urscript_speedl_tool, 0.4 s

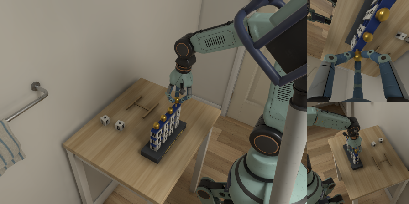R 118 687 811, -6 100 4, -84 -7 54, 19, tips 0 -18 146, 16 9 146, -15 9 146. Base. Camera 880, 2 66 75, 100 -3 0

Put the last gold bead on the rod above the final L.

speedl(in_tool([-0.002, 0.000, 0.023, 0.00, 0.00, 0.00]), a=5)
rq_move(246)
set_thumb([0.000, 0.000, 0.000])
set_index([0.000, 0.000, 0.000])
set_middle([0.000, 0.000, 0.000])
set_base([0.000, 0.000, 0.000])
